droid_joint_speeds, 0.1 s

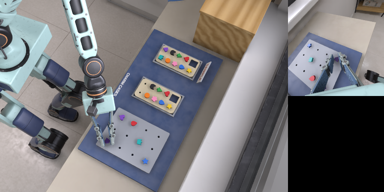R joints -46 37 -53 134 140 -4 102, 462 -143 48, 32 -50 -81, -85 -53 0, 20. Torso joints 299. Camera 672 -401 1098, -13 39 -91, 94 35 2

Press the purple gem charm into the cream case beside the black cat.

[-0.20, -0.26, -0.07, 0.03, -0.08, -0.21, -0.07, 1.00, 0.000]
